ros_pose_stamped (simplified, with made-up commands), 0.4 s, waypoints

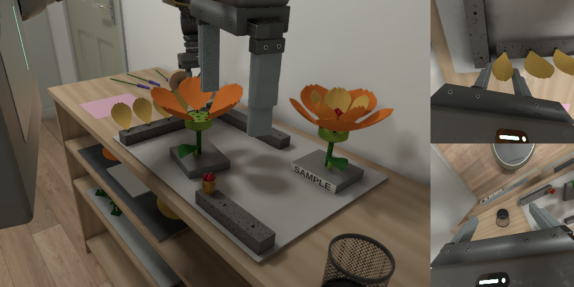R 343 -217 1243, 0 0 -100, 0 100 0, 110. L 563 507 984, 0 -22 -98, -100 -1 0, 43. Base. Camera 201 -524 1371, 33 82 -47, 93 -37 1
right_pose: {position: {x: 0.3427, y: -0.2172, z: 1.2429}, orientation: {x: 0.000, y: 1.000, z: 0.001, w: 0.001}}
right_gripper: {position: 0.1100}
left_pose: {position: {x: 0.5628, y: 0.5068, z: 0.9836}, orientation: {x: 0.707, y: -0.698, z: 0.079, w: 0.078}}
left_gripper: {position: 0.0435}
base: {forward: 0.0000, left: 0.0000, turn_left: 0.000}

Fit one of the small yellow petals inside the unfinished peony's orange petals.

right_pose: {position: {x: 0.3427, y: -0.2171, z: 1.2429}, orientation: {x: 0.000, y: 1.000, z: 0.001, w: 0.001}}
left_pose: {position: {x: 0.5538, y: 0.4728, z: 1.1289}, orientation: {x: 0.629, y: -0.772, z: 0.066, w: 0.068}}
left_gripper: {position: 0.0423}
base: {forward: 0.0001, left: 0.0000, turn_left: 0.000}
